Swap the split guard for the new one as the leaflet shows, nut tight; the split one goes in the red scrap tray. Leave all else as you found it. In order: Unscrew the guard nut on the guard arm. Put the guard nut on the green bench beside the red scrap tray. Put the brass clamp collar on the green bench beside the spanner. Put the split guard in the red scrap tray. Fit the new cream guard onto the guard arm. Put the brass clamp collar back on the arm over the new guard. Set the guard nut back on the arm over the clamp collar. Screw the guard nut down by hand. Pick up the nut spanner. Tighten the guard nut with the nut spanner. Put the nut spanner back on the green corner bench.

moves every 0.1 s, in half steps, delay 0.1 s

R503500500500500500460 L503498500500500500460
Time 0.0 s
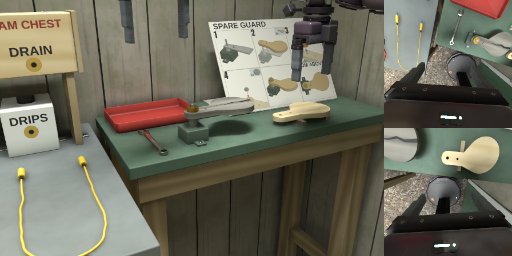C521 R572545459500600500579500561110e649508414 L483517422500600500579500561110e479421353

R505500509506500505500 L508502499500516500460
R510500526515500513500 L519506503500540500460
R519502549526500519500 L527510505500564500500
R528504573534500525500 L535514508500584500460e502492525
R537504593537500528500 L538516508500594500460e504488529
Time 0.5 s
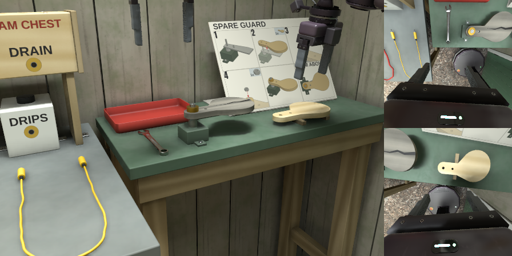C521 R574546467490598514579500561082e656507416 L487519423501600500596499528080e479421355

R543504608535500527500 L538516508502596501460
R542502605529500524500 L536516507502596501467
R538502592523500519500 L535518505500596500500e501512524
R529502568518500513500 L535518505500598500500
R520502548512500507500 L536518507500598500500
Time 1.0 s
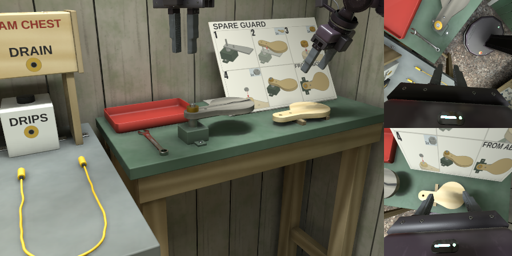C521 R584547494469587540579501561070e670503414 L497525425500600500580500440026e480420361

R514500527506500505500 L536516507500596500500
R508500509503500503500 L536516507500596500500e502512525
L536516507502596501500e504510527
L535518505500596500500e506510531
L536518507500596500500e504514527
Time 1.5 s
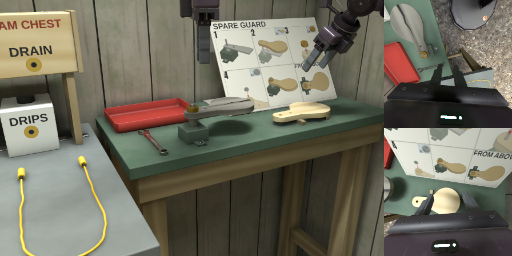C521 R586547499467584543579500561070e670502413 L506530427500600500499500400026e481421369

L536518507500596500500e504520524
Re501502508 L536516507500598500500e505518525
L536516507500598500500
L536516507501596498500
L535518505501596498500e511512530
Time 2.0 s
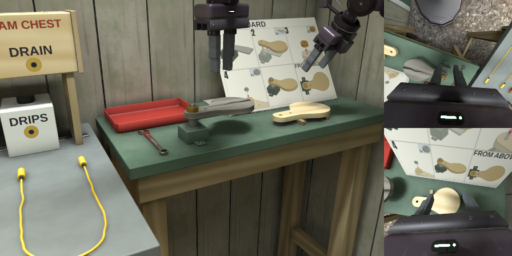C521 R586547499467584543579500561070e671502414 L516535430500600500419500441026e482425377

L535518505500596500500e510514529
L536516507500598500500e515506536
L536516507500598500500e513506531
L535518505500596500500e513514529
L535518505500596500500
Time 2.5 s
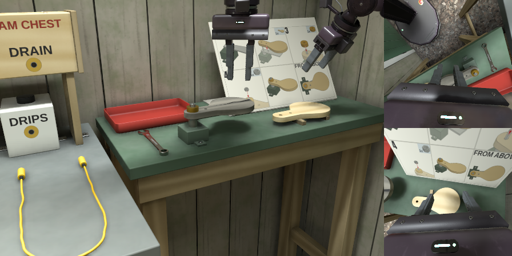C521 R586547499467584543579500561070e671502414 L525540432500600500405500530026e486427385

L535516508501596498500e519506534
L536516507501596498500e515516528
L536518504500596500500
L533518504500596500500e518514528
L533516507500598500500e520516529
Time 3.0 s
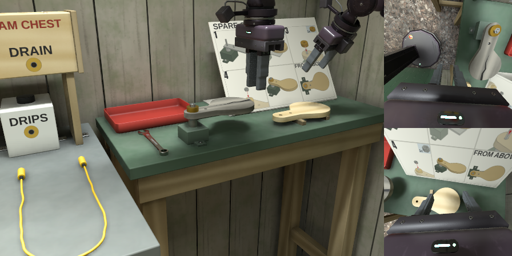C521 R586547499467584543579500561070e671501414 L535545434500600500467500594026e491430394

L532514506500586500500
L526512503500570500500
L516508500500546500500
hold
hold
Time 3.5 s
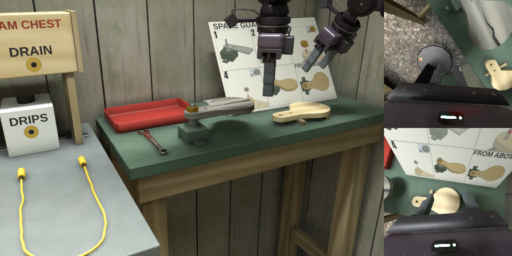C521 R587547499467584543579500561070e671502414 L541549436500600500530501596026e496431402

L500498497
hold
hold
R500498497 L501498496
hold
hold
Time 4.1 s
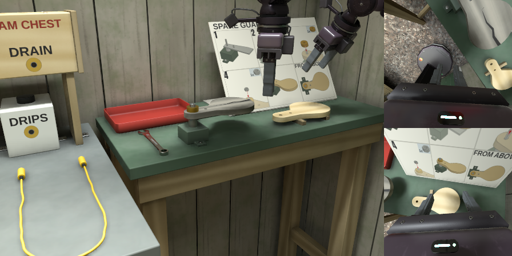C521 R586547499467584543579500561070e671502414 L541549436500600500529500596026e496431402

hold
B502503498
B508511492
B515522484
R493498497 B522533478
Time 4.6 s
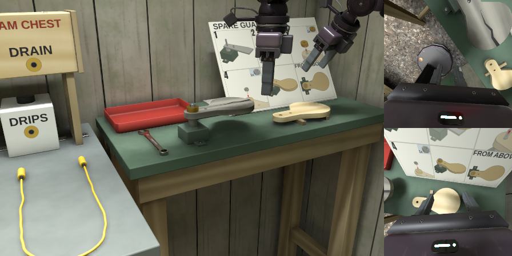C521 R585547500467584544581501559070e666502413 L539548437499600500532501595026e491431404

B528541473
B532546468
B535549465
B535550465
B534548466
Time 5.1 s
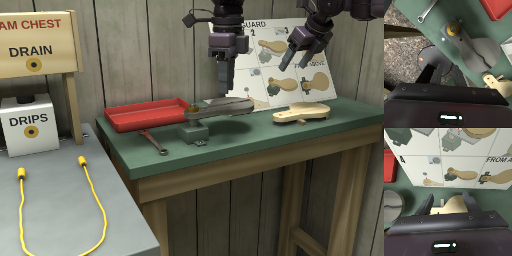C521 R568547501473584548587500549070e640502405 L514549445500600500543500590026e465431418

B531544469
B526537474
B519529480
B512519487
B505508494
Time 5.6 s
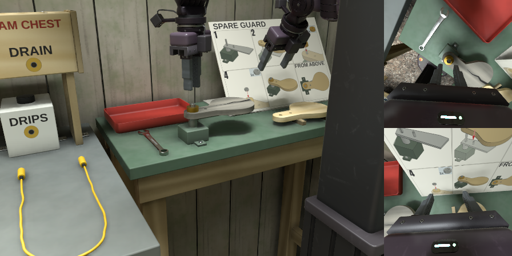C521 R557547503478584550591500541070e622502401 L498549452500600500550500586026e448431429

hold
hold
hold
hold
hold
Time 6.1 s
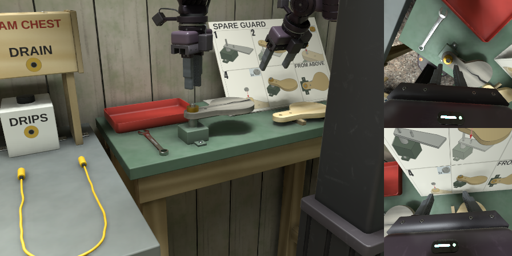C521 R558547503478584550591500540070e620502400 L500548452499600500551501586026e447431430

hold
hold
hold
hold
hold
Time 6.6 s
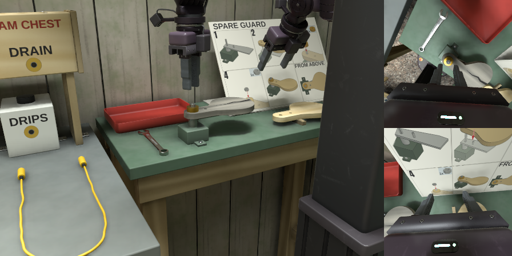C521 R557547503478584550591500540070e620502401 L499549452500600500551500586026e446431430

R498496499e521496521
Re548486543
Re558480555
Re556476558
Re553472561
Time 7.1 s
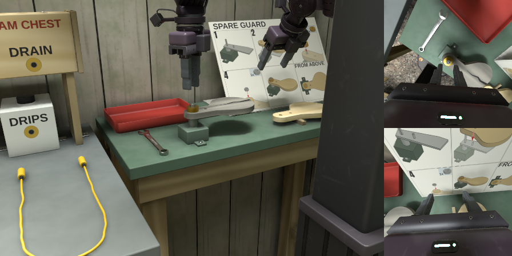C521 R557547504478584550592500540070e632497411 L499549452500600500551501586026e447431430

Re547468563
Re543464563
R497498496e537460565
Re532458567
Re527458564
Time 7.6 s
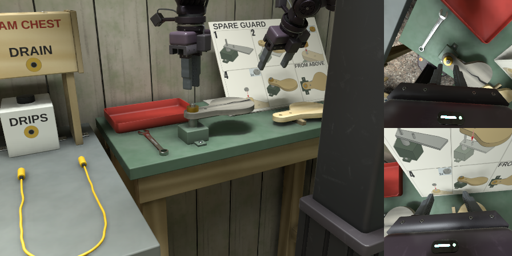C521 R557546504478584550592500540070e642488425 L499549452500600500551500586026e447431430

Re521456561
Re516456559
Re510458556
Re506460552
Re501462547
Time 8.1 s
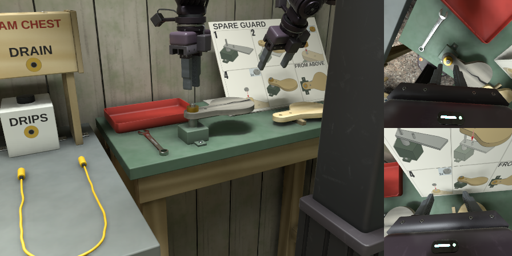C521 R557547504478584550592500540070e648476442 L499549452500600500551501586026e447431430

Re499464544
Re496466540
Re496468536
Re495472533
Re493472532
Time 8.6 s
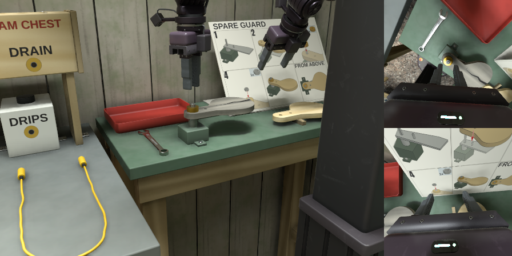C521 R557547504478584550592500540070e648465454 L499549452500600500551501586026e447431430

Re491472531
Re490474529
Re489474528
Re489474528
Re488476525
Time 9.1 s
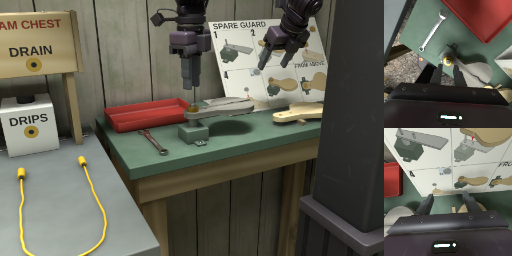C521 R557547503478584550591500540070e646457461 L499549453500600500551500586026e447431430

hold
hold
hold
hold
R511500483493500496500
R525504468482500491500
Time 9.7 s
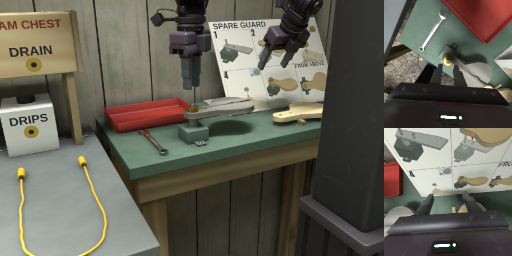C521 R557547503478584550591500540070e645454464 L499549452500600500551500586026e447431430

R541510447467500486500e499488506
R558512426456500481500e496488509
R568512420451500478500e496492509
R568510420452500479500e492496507
R553506437462500482500
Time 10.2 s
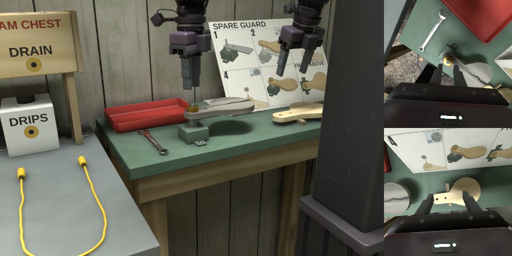C521 R570549488490597520591501541070e646451465 L499549452500600500551500586026e446431430

R532504458475500488500
R515502478487500494500
hold
R500498496
hold
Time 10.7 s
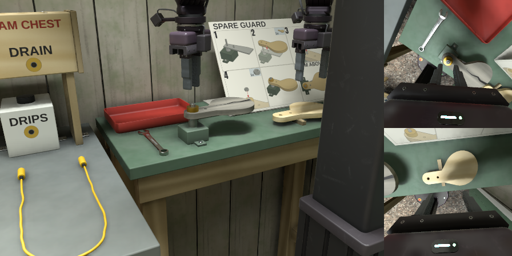C521 R579551479500600500591500541070e645451465 L499549453500600500551500586026e446431430

L499500497500504500496
L499506497500518500500
L499516497500536500500
L502526496501554498500
L502532496501560498500
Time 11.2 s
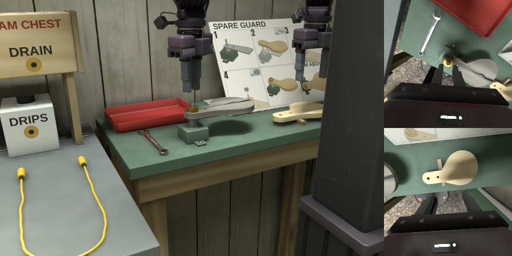C521 R579551479500600500591500541070e645451465 L499551452500600500567501574022e448431431

L501532498502542501500
L499526497500522500500e518506513
L499522497501510498500e515502510
L499518497e513506506
L500512496
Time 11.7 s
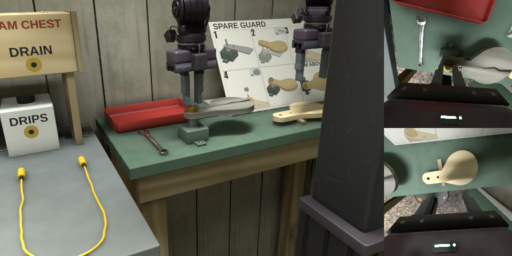C521 R579551479500600500591500541070e645451465 L499559452500600500585500552022e453433434

L499506497500498500478
hold
L499500497500500500500
hold
hold
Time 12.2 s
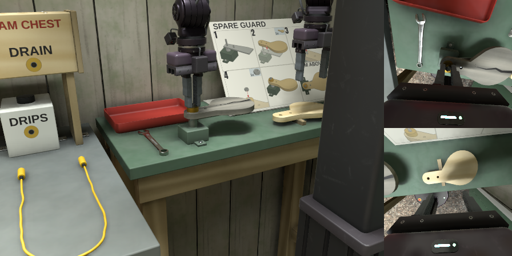C521 R579551479500600500591500541070e645451465 L499560452500600500585500552013e454434435

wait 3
L499502497500456500500
L499502497500412500500
L499500497500398500500
L499500497503396499500e464554469
L499500497503396499500
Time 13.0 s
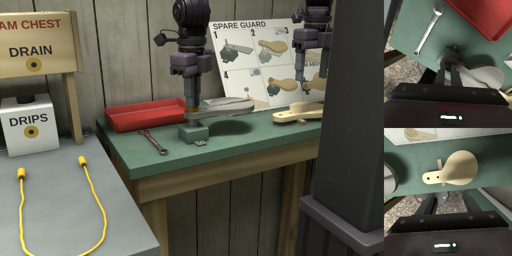C521 R579551479500600500591500541070e645451465 L499560452500600500548500588012e450439432

L499500497501396498500
L499500497500396500500
L499500497500398500500
L499500497500398500500
L499500497501398498500
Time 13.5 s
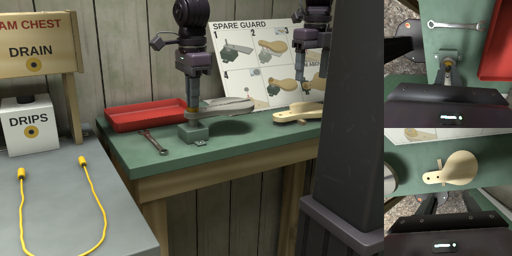C521 R579551479500600500591500541070e645451465 L499560452500600500453500588012e443450425

L499498497501398498500
L499498497500398500500
L499498497500398500500e498518490
L499498497500398500500
L499498497500398500500
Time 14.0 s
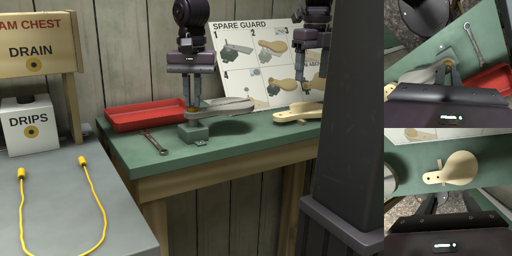C521 R579551479500600500591500541070e645451465 L499560452500600500400500501012e441459419

L499498497500398500500
L499498497500398500500e499520488
L499498497500398500500
L499498497500398500500
L499496497502398501500
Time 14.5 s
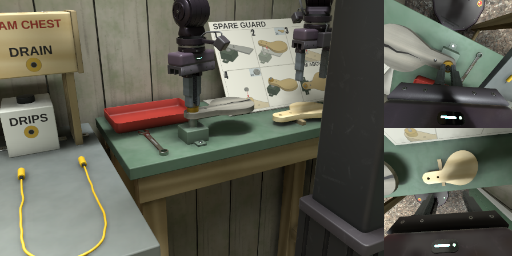C521 R579551479500600500591500541070e645451465 L499560452500600500444500417012e441466415

L499496497502398501500e501516489
L499496497501398498500e502504496
L499496497501398498500e500494504
L499496497500398500500e502496505
L499496497500398500500e502496505
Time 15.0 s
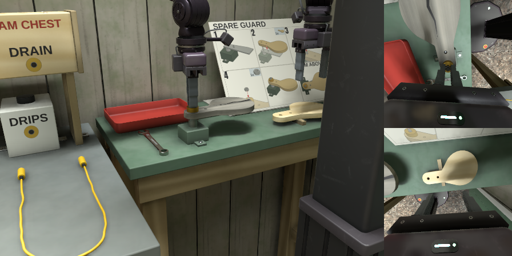C521 R579551479500600500591500541070e645451465 L499560452500600500529500404012e441467413

L499496497500398500500
L499496497500398500500e502500501
L499496497500404500510e501496503
L499496497500442500508
L499496497500480500500
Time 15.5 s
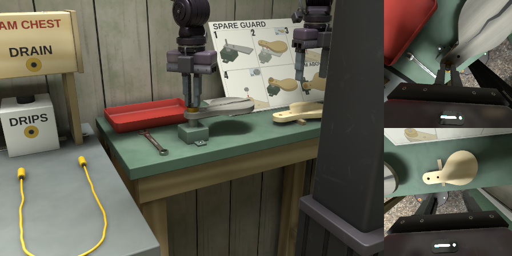C521 R579551479500600500591500541070e645450465 L499560452500600500595500469012e441468413

hold
hold
hold
L499498497500508500500
L499498497500546500500
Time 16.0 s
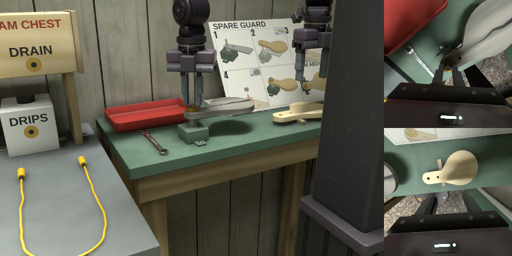C521 R579551479500600500591500541070e645451465 L499559452500600500597500477020e441468413

L500500496500584500500
L501500498501602498500
L499498497500604500500e499472520
L499498497500604500500
L499498497500604500500
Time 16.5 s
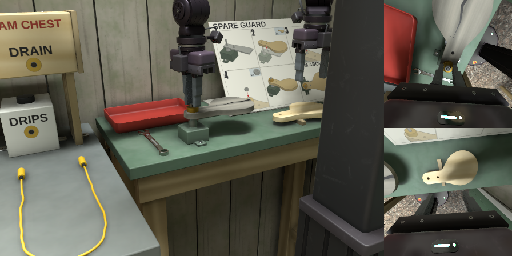C521 R579551479500600500591500541070e645451465 L499559452500600500557500418020e441463416

L499498497500604500500e502470519
L499498497500606500500
L499498497500606500500
L499498497500604500500
L499498497501604498500e508468520
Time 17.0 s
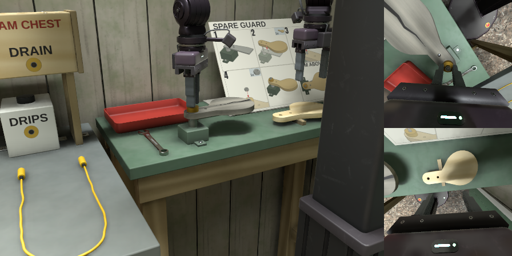C521 R579551479500600500591500541070e645451465 L499559452500600500460500408020e442456421

L499500497501606498500
L497498496500606500500
L499498497500604500500
L499498497500604500500e516466521
L499498497500604500500
